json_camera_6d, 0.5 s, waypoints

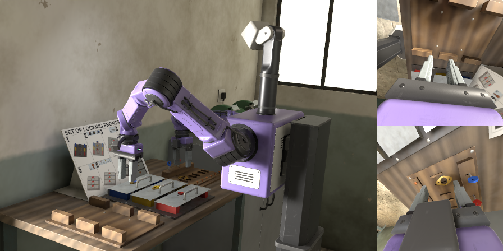R -28 172 2205, 2 99 10, -72 -6 70, 64. L -214 179 1692, -6 98 19, -85 -15 51, 36. Base. Camera 667, 6 -98 -19
{"right": {"position": [-0.028, 0.172, 2.205], "rotation": [-0.698, 0.087, -0.711, -0.716, -0.059, 0.696], "gripper": 0.064}, "left": {"position": [-0.214, 0.179, 1.692], "rotation": [-0.524, 0.132, -0.841, -0.850, -0.152, 0.505], "gripper": 0.036}, "base": [0.000, 0.000, 0.000]}

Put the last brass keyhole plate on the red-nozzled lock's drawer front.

{"right": {"position": [-0.026, 0.232, 2.227], "rotation": [-0.585, 0.120, -0.802, -0.810, -0.039, 0.585], "gripper": 0.064}, "left": {"position": [-0.215, 0.180, 1.691], "rotation": [-0.524, 0.132, -0.841, -0.850, -0.151, 0.505], "gripper": 0.036}, "base": [0.000, 0.000, 0.000]}
